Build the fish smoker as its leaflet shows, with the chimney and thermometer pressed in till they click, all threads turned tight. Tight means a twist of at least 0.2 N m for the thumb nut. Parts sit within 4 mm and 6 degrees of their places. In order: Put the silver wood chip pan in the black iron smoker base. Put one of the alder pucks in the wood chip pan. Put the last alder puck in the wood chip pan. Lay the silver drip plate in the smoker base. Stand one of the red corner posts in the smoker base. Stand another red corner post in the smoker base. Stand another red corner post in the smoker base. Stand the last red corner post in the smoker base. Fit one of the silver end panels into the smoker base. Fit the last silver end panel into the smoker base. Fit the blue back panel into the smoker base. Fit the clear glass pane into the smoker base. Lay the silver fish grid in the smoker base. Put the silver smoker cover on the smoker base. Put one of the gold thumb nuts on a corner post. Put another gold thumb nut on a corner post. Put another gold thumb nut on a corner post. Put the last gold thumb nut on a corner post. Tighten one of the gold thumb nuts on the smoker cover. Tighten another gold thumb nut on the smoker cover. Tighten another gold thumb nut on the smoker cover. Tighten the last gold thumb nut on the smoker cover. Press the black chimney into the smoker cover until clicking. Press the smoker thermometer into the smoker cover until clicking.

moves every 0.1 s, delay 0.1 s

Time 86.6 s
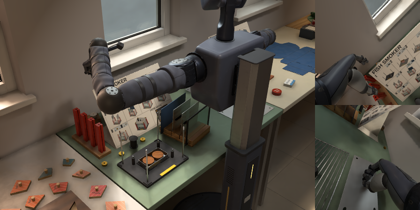C532 R566756722500600500412500453007t515536624i524558626m506558625r490542556l478541551e647673701 L432684601505600501551498414082t515499625i524403626m506402625r490459566l478461559e460652503

R496451501501517500500 L495520473503499486500t500485500i500512500m500512500
R495451503500521500500 L495525470504499486500i500512500m500512500
R496452505500523500500 L496529469505497486500t500495500i500511500m500512500e520498482
R499453506500524500500 L497531470505495487500t500498500i500505500m500505500e519499484
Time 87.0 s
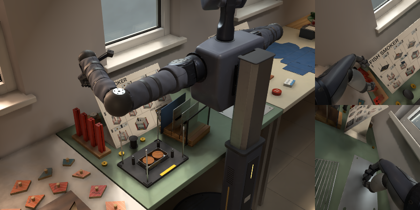C532 R565735723500600501403501475007t515535624i523558626m506557625r490543556l478542551e655665698 L431692590524597505550492414051t515484624i524419625m506417625r490459566l478461559e468650496

R502452507499524500500 L498531472505493489500t500498500i500504500m500505500e518497486
R505450507499524501500 L499529474505491492500m500501500r500500499e517495488
R510450505499524500500 L501525478504490494500t500499500m500502500r500501500
R513451504499525500500 L502522481504490495500t500497500i500502500m500502500
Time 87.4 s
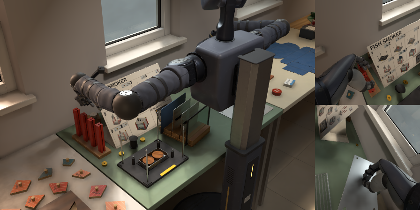C532 R565714726501600501401500511007t515535624i523558626m506557625r490543556l478542551e661658694 L431705578539591516557490419041t515481624i524425625m506425625r490459566l478461559e475649490

R516453502500525501500 L502519485503491496500t499500500i500500499m500501500
R518454500500524500500 L501514488502493497500i500499500
R517459499500521500500 L501510491502495498500t500501500i500499500r500499500
R514466499500517500500 L500507493502496499500
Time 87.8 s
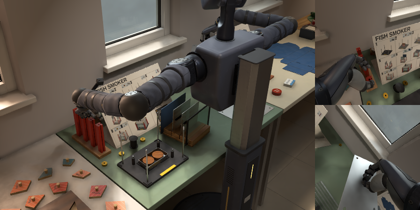C532 R572694727500600501411500546007t515535624i523558626m506557625r490543556l478542551e668654688 L432713572542587525567489426039t515480624i524426625m506426625r490460566l478461559e480648487

R510476499500512500500e504501497 L500504497
R507484499500508500500e502502499
R504491500500504500500e500501500
hold
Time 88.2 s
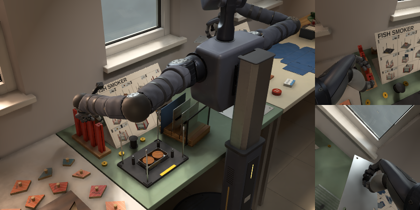C532 R577683726500600501422499563007t515535624i523558626m506557625r490543556l478542551e670653685 L432715570542586529569490429040t515481624i524426625m506426625r490459566l479461559e482648486

hold
hold
L501507500t500498500
L502513500500500499500t500494499i500503500m500503500r500500499l500500499
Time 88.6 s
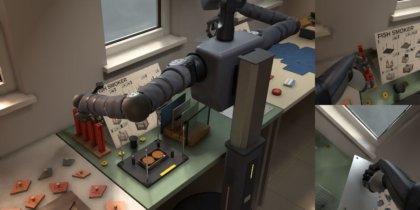C532 R577682727500600501423499563007t515535624i523558626m506557625r490543556l478542551e670653685 L432715570542586528569490429040t515481624i524426625m506426625r490459566l479461559e482648486

L502515500t500499500i500501500m500501500r500501500l501500500
L501515500t500495500i500502500m500503500r500500499l500500499
L500515500t500500501i500502500r500500501l500500501
L500512500t500497500r499500500l500499500
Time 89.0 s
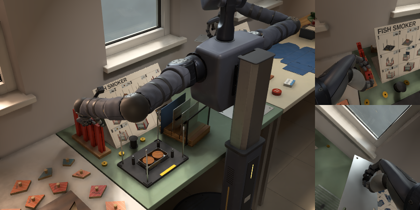C532 R577682727500600501423499563007t515535624i523558626m506557625r490543556l478542551e670653685 L432721570543586528569489429035t515477624i524427625m506428625r490460566l479461559e480649487

L500507499t500501500r500500501l500500501
hold
hold
Lt500501500
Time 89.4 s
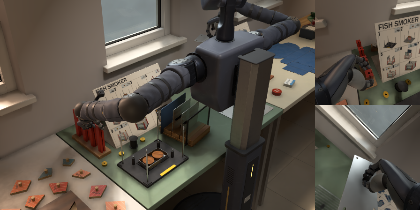C532 R577682727500600501423499563007t515535624i523558626m506557625r490543556l478542551e670653685 L432725570543586528569489429032t515477624i524429625m506429625r490460566l478461560e479650487

Lt500496500i500503500m500504500
Lt500495500i500504500
Lt500495500i500504500m500504500
Lt500495500i500504500m500505500
Lt500496500i500504500
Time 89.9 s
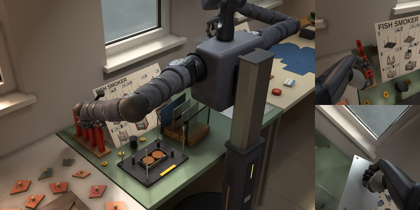C532 R577682727500600501423499563007t515535624i523558626m506557625r490543556l478542551e670653685 L432725570543586528569489429025t515472624i524433625m506433625r490460566l478461560e479650487

Lt500501500i500504500m500499500
Rt500515495 Li500502500m500499500
Lt500492498m500504499r500500499l501500499
Lt501484496i499504499m500508498r500500497l501500497
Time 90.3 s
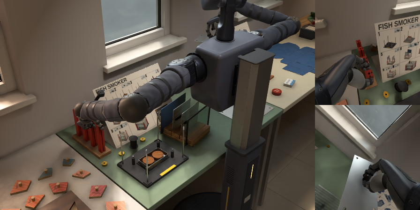C532 R577682727500600501423499563007t514535624i523558626m506558625r490543556l478542551e670653685 L432725570543586528569489429023t515473625i524436626m506434625r490460566l478461560e479650487

Lt502480494i499507497m500509496
Li499508497r500500497l501500497
Lt502483495m499510497r500500497l501500497
L500500500i499508498r500500497
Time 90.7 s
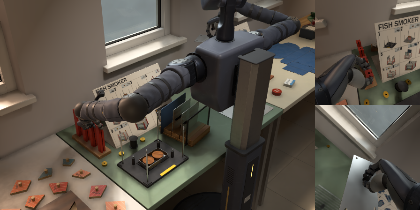C532 R577682727500600501423499563007t514535624i523557625m506558625r490543556l478542551e670653685 L432725570542586528569489429019t515470624i524436625m507435625r490460563l479461557e479650487

Lm499510497r500500497l500500498
Lr500500497l500500498
L500499500
L500490500r500499497l500499498
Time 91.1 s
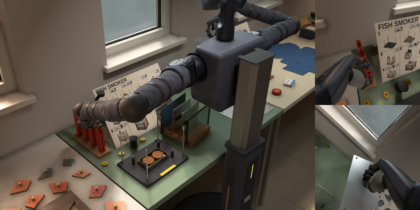C532 R577682727500600501423499563007t514535624i523557625m506558625r490543556l478542551e670653685 L432725570542586528569489429019t515470624i524436625m506435626r491460560l479461554e479650487

L500479500
L501471500
L501465500500501500500r499499499l500499499
L501458502499503501500
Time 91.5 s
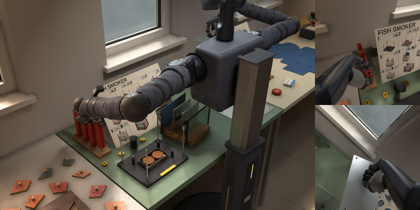C532 R577682727500600501423499563007t514535624i523557625m506558625r490543556l478542551e670653685 L432717570542586528569489429019t515470624i524436625m506436626r491459557l479460552e482648486

L502452506498505501500
L506447514496509503500r500498499l500499499
L508444522493514505500
L508445529492516508500
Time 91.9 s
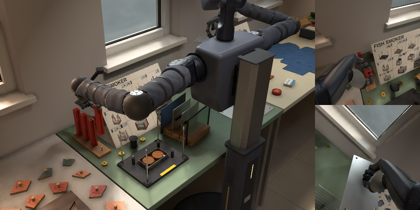C532 R577682726500600501423499563007t514535624i523557625m506558625r490543556l478542551e670653685 L434697573542588522564489424019t515470624i524436625m506436626r490458556l478459551e483646486

Rt502515495 L507448534492515510500
L503449537493510512500
L499450537494505514500
L496453534496501514500
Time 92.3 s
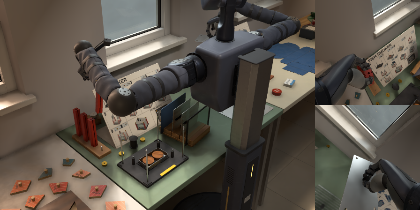C532 R577682727500600501423499563007t514535624i523557625m506558625r490543556l478542551e670653685 L436674586531595503549487414019t515470624i524436625m506436626r490457556l478458550e467649496

L495458530498499514500
L497464524500499513500
L499470519501500512500e483499531
L500478513501501509500
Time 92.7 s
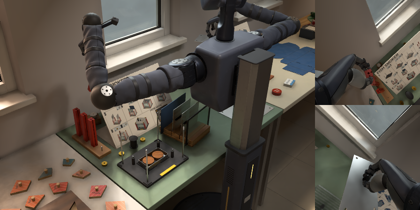C532 R577682727500600501423499563007t514535624i523557625m506558625r490543556l478542551e670653685 L433656599510599499551494414019t515470624i524436625m506436626r490457556l478458550e451654515

L501485507500501507500
L500493503
L500497501
hold
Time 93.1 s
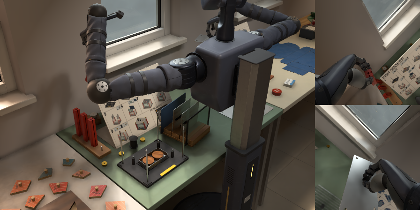C532 R577682727500600501423499563007t514535624i523557625m506558625r490543556l478542551e670653685 L433649603500600499551500414019t515470624i524436625m506436626r490457556l478458550e448653522

hold
B498500503
B491500514
B482500529
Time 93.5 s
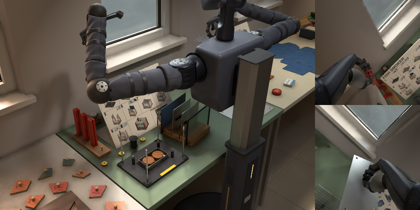C532 R577682727500600501422499563007t514535624i523557625m506558625r490543556l478542551e670653685 L433649603500600499551499414019t515470624i524436625m506436626r490457556l478458550e448653521

R500498496500500500500 L502498495 B473499544
L502498493 B466498557
R501497496 L502498494 B460498565
B456497569
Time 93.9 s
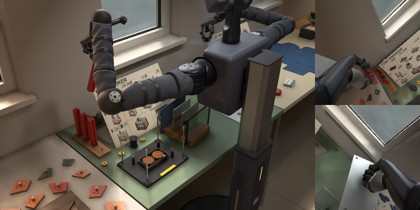C532 R566682718500600500415500553007t514535624i523557625m506558625r490543556l478542551e664653688 L438650578500600499561499421019t515470624i524436625m506436626r490457556l478458550e464653498

B455497572
L502498500 B456497571
B458497565
Lt500483495m500509496 B463498558
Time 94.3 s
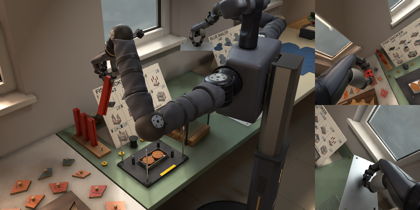C532 R552682699500600501406500534007t514535624i523557625m506558625r490543556l478542551e652653691 L457649534500600500576500435019t516470624i524436625m506436626r490457556l478458550e498653463

B470498547
L499500503 B478499534
L498500504 B487499519
R499501503 L497500504
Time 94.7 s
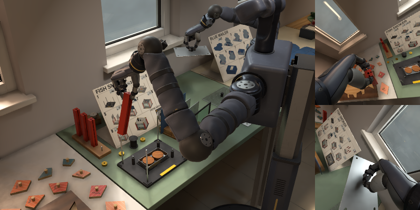C532 R544681684500600501402499519007t514535624i523557625m506558625r490543556l478542551e645653692 L475649507500600500585500448019t515470624i524436625m506436626r490457556l478458550e527653443

R499501503 L497500504
hold
hold
hold
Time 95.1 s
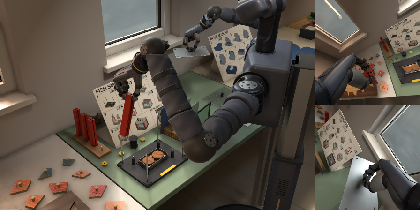C532 R543682684500600500402500519007t514535624i523557625m506558625r490543556l478542551e645653692 L475650507501600500586499448019t515470624i524436625m506436626r490457556l478458550e528653442

hold
hold
hold
hold
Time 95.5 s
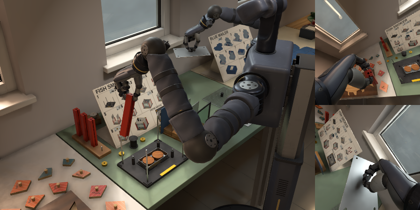C532 R544682683500600501402500519007t514535624i523557625m506558625r490543556l478542551e645653692 L476649506500600500586500448019t515470624i524436625m506436626r490457556l478458550e528653442

hold
R497499489500497500500
R492500477501493500500
R486501466501490500500
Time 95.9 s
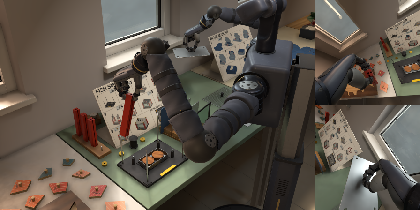C532 R543682682500600500401500517007t514535624i523557625m506558625r490543556l478542551e644653692 L476649506500600500586499448019t515470624i524436625m506436626r490457556l478458550e528653442

R483501458501488500500
R481501454501487500500
R481501453501487500500
R482502452501488500500
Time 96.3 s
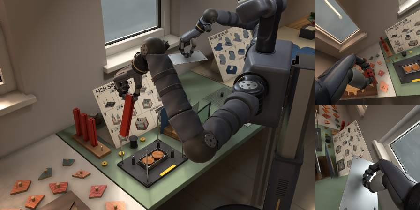C532 R536683665500600502400500500007t514535624i523557625m506558625r490543556l478542551e632655695 L476649506500600500586499449019t515470624i524436625m506436626r490457556l478458550e528653442

R482503452500489500500
R482504452500489500500e454503501
R481504453500490501500e451501496 Lt501484495m500510495
R481504453500491501500e451501494
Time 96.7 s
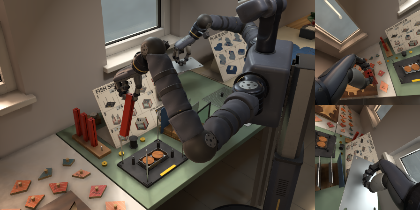C532 R528684644500600503402500482007t514535624i523557625m506558625r490543556l478542551e612657697 L476649506500600500586499448019t515470624i524436625m506436626r490457556l478458550e528653442

R482506453500492500500
R482507453500494500500
R482508453499495500500
R482510453499496500500
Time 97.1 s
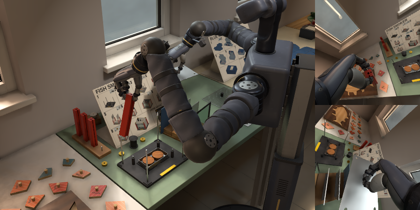C532 R520687623499600503404500471007t514535624i523557625m506558625r490543556l478542551e590658693 L476649506500600500586499448019t515470624i524436625m507436625r490457556l478458550e528653442

R483510454499497500500
R483510454t503515495
R483511454498499500500
R483513454e462506468
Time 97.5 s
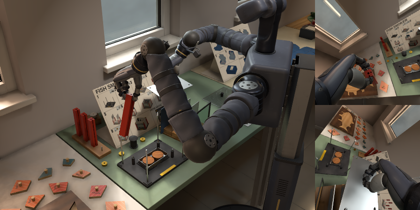C532 R512692603500600502406500467007t514535624i523557625m506558625r490543556l478542551e569661682 L476649506500600500586499448019t515470624i524436625m507436625r490457556l478458550e528653442

R482514455498500500500e465504467
R483515455
R483516455499500500500
R483517456498499499500
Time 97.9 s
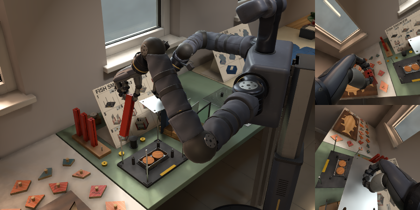C532 R504698583500600500406500466007t515535624i523558625m506557625r490543556l478542551e553664667 L476650506500600500586499448019t515470624i524436625m507436625r490457556l478458550e528653442

R484519457
R485523460499498501500
R486527464499496502500
R489533472499494502500e494517478
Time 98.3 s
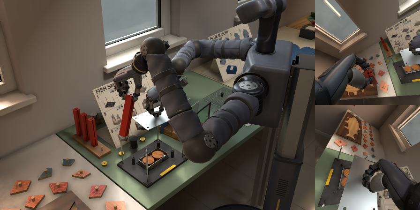C532 R497707564502600498407501464007t515535624i523558625m506557625r490543556l478542551e543669650 L476649506500600500586499448019t515470624i524436625m507436625r490457556l478458550e528653442

R492539481500493502500e498517485 Lt502483495
R496544490500494502500e503521492
R499547496500495502500e506525496
R500543500e507523498
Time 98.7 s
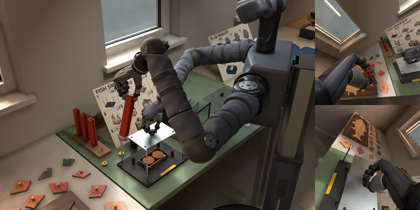C532 R493724554500600499410499456007t515535624i523558625m506557625r490543556l478542551e542677643 L476650506500600500586499448019t516470624i524436625m507436625r490457556l478458550e528653442

R500535501
R500525501
R501518500500499500500
R501508500
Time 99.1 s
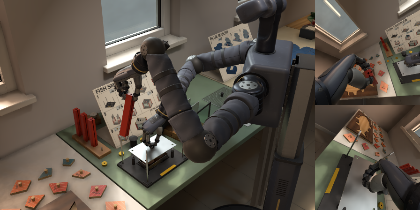C532 R493740554499600499411498454007t515535624i523558625m506557625r490543556l478542551e544686641 L476650506500600500586499448019t516470624i524436625m507436625r490457556l478458550e528653442

hold
hold
hold
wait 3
R500501500t501515495
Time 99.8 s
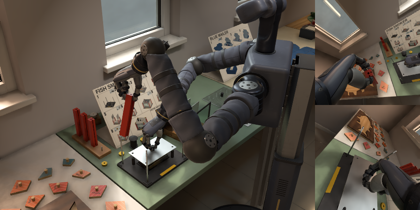C532 R493742554499600499412498453007t515535624i523558625m506557625r490543556l478542551e545687641 L476650506500600500586499448019t516470624i524436625m507436625r490457556l478458550e528653442

R501503501500499501500
R501504500
R501504500500498500500
R501505500
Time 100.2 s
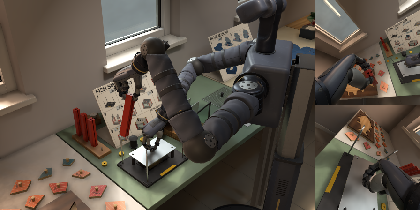C532 R493744554498600499412498452007t514535624i523557625m506557625r490543556l478542551e545688641 L476650506500600500586499448019t516470624i524436625m507436625r490457556l478458550e528653442

R501505501
R501505500
R500504500
R500504500
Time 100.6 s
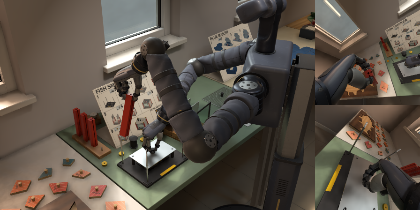C532 R493746554499600499413498451007t514535624i523557625m506557625r490543556l478542551e546689641 L476650506500600500586499448019t516470624i524436625m507436625r490457556l478458550e528653442

R501504500
R501504500
hold
hold
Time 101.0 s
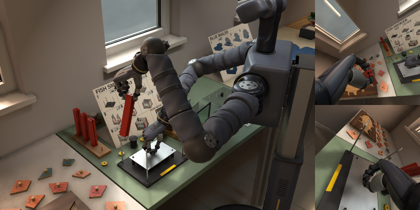C532 R493748554498600499413498451007t514535624i523557625m506557625r490543556l478542551e546690641 L476649506500600500586499448019t516470624i524436625m507436625r490457556l478458550e528653442

R500499500 B500500500
hold
hold
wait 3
R501500501t501508498i499495499m500497499
